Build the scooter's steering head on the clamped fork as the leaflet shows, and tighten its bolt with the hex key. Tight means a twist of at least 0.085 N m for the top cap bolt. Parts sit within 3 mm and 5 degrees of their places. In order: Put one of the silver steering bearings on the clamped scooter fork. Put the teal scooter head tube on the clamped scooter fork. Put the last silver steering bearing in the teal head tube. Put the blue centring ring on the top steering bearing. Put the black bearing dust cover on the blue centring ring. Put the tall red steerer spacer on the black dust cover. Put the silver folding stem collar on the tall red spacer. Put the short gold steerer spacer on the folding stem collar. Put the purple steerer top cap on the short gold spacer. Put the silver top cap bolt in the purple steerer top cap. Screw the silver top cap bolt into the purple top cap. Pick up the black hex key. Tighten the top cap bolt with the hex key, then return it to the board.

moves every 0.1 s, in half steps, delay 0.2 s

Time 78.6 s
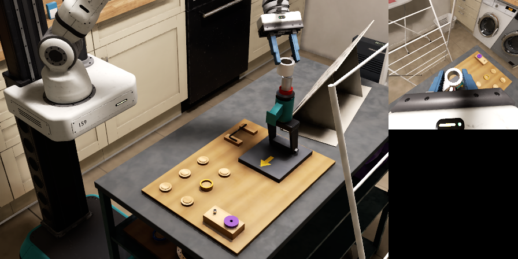C535 R560653546514569429402498479043e462583588

R506516511498504498500
R500508502
R498504500
hold
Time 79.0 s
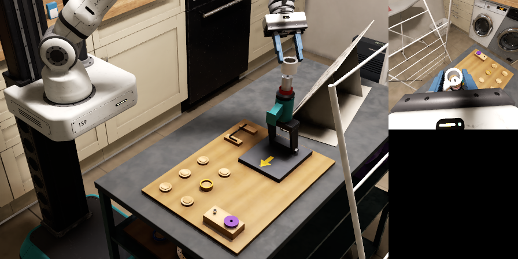C535 R563656551510567426401500486043e468589592

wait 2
R500502500
R498506500
R498514502
R498522502
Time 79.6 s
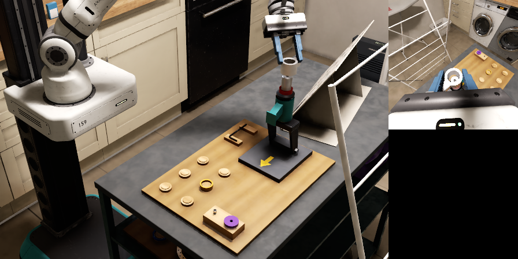C535 R563657551511567426401500486043e468589592

R498532500
R500538500
R500538500
R498532502
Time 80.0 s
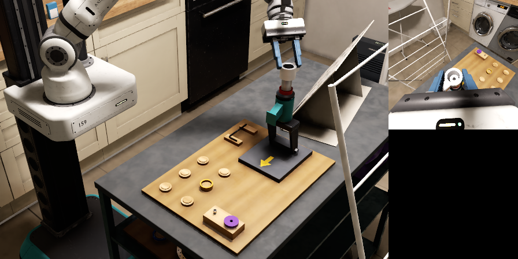C535 R562661551510567426401500486043e469590592

R500520502
R500510502
R500502502
hold
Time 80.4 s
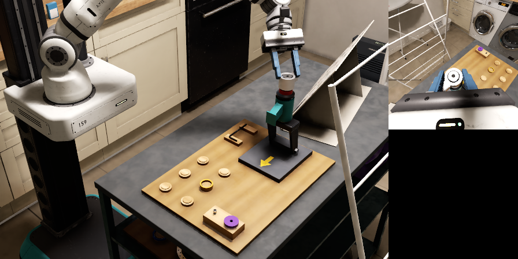C535 R562668551510566426401500486043e471592592

hold
R500498502500500500515
hold
hold
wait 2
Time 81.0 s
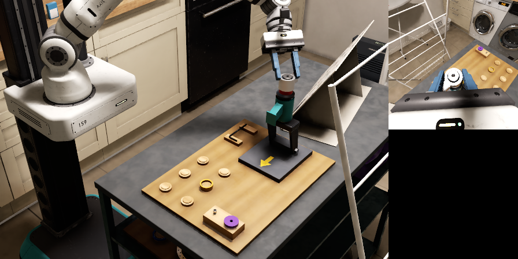C535 R562669551510567426401500486046e471592592

hold
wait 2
R499494506
R497486514
R488474518
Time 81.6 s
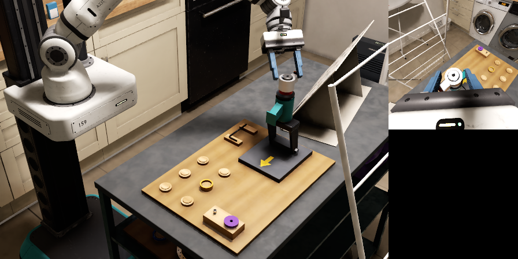C535 R562669551510567426401500486058e471592592

R476468516500502500497
R459468500502504500500
R446472483502504500500
R436492464502506500500
